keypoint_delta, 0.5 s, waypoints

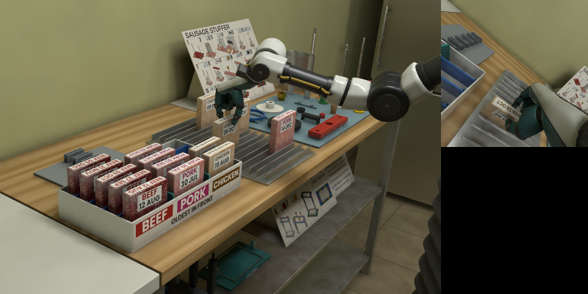R 52 518 1439, 0 100 0, -82 0 57, 13, tips 16 26 124, 15 65 126, 6 44 74, -10 40 66, -21 39 60. Base. Camera 638, 2 39 92, 100 -6 0

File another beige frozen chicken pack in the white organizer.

R500505500489499508511499493t500507498i501490497m500500498r500500500l500501499 B500500500
